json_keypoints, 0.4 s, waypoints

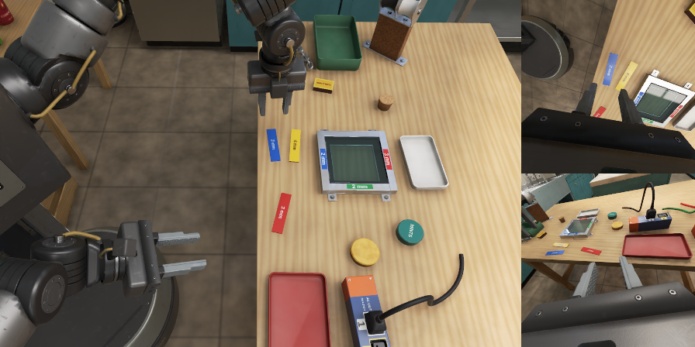R 435 211 139, 51 75 -43, 82 -57 0, 41. L 344 560 137, 0 -1 -100, 71 70 0, 40. Camera 662 93 767, -32 42 -85, 79 62 1
{"right": {"points": [373.2, 122.1, 189.9, 409.9, 228.6, 138.8, 459.8, 194.4, 138.9]}, "left": {"points": [343.5, 561.1, 257.4, 364.8, 581.3, 137.3, 322.3, 539.3, 137.5]}}

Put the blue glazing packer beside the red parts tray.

{"right": {"points": [373.0, 122.0, 114.9, 409.8, 228.6, 63.9, 459.7, 194.3, 64.0]}, "left": {"points": [344.0, 561.1, 170.2, 365.2, 582.0, 50.2, 322.6, 540.1, 50.2]}}
